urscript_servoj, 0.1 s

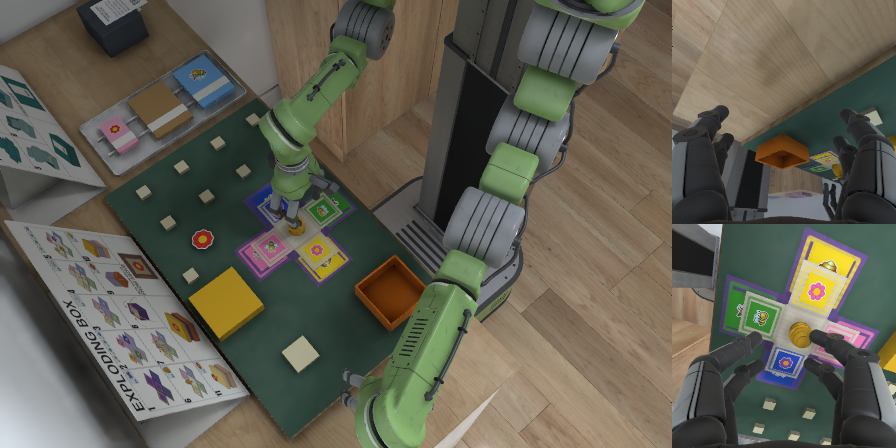R joints -25 -29 66 72 54 -140 58, 402 -50 945, 0 0 -100, 93 36 0, 52, tips 18 -32 147, 18 37 148, -18 32 146, -18 -32 147. L joints 22 23 50 18 130 147 -125, 511 332 953, -29 -29 -91, 71 -71 0, 124, tips 18 70 147, 18 -70 147, -18 -70 147, -18 70 147. Torso joints 804. Base. Camera 727 509 2085, -27 -37 -89, -77 64 -3
servoj([-0.4317, -0.4985, 1.1512, 1.2518, 0.9397, -2.4421, 1.0063]) # right
rq_move(149) # right
set_thumb([0.018, -0.032, 0.147]) # right
set_index([0.018, 0.037, 0.148]) # right
set_middle([-0.018, 0.032, 0.146]) # right
set_ring([-0.018, -0.032, 0.147]) # right
servoj([0.3916, 0.3938, 0.8690, 0.3129, 2.2775, 2.5667, -2.1775]) # left
rq_move(4) # left
set_thumb([0.018, 0.070, 0.147]) # left
set_index([0.018, -0.070, 0.147]) # left
set_middle([-0.018, -0.070, 0.147]) # left
set_ring([-0.018, 0.070, 0.147]) # left
set_torso([0.804])
set_base([0.000, 0.000, 0.0000])

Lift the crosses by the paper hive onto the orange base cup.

servoj([-0.4400, -0.4572, 1.1000, 1.2765, 0.9644, -2.4767, 0.6953]) # right
rq_move(158) # right
set_thumb([0.018, -0.031, 0.147]) # right
set_index([0.018, 0.033, 0.146]) # right
set_middle([-0.018, 0.031, 0.146]) # right
servoj([0.3919, 0.3928, 0.8694, 0.3133, 2.2776, 2.5668, -2.1777]) # left
set_ring([-0.018, 0.069, 0.147]) # left
set_base([0.000, 0.000, -0.0002])
